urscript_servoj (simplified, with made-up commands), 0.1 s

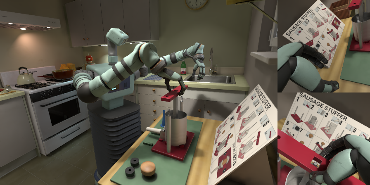R joints 86 39 -36 80 100 -99 73, 609 -46 268, -11 33 -94, 96 27 -2, 31, tips 14 17 105, 18 60 106, 4 61 105. L joints 79 92 -53 98 141 -75 28, 509 301 261, -15 -31 -94, -91 42 0, 39, tips 13 -13 104, 18 -65 106, 4 -65 105. Torso joints 227. Base. Camera 976 -551 448, -74 61 -28, 65 76 -6
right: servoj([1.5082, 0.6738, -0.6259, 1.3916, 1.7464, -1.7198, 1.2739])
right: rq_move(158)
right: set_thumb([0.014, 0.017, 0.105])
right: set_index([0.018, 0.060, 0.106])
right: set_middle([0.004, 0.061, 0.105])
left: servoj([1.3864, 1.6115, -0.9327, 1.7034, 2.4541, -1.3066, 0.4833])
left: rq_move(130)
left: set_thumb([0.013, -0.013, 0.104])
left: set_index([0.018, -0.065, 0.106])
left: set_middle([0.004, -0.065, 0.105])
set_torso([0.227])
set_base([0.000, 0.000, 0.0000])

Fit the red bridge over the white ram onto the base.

right: servoj([1.4884, 0.6729, -0.6252, 1.4003, 1.7369, -1.7072, 1.2584])
right: rq_move(205)
right: set_thumb([0.016, 0.044, 0.096])
right: set_index([0.017, 0.043, 0.101])
right: set_middle([0.003, 0.053, 0.103])
left: rq_move(129)
left: set_index([0.018, -0.066, 0.106])
left: set_middle([0.004, -0.066, 0.105])
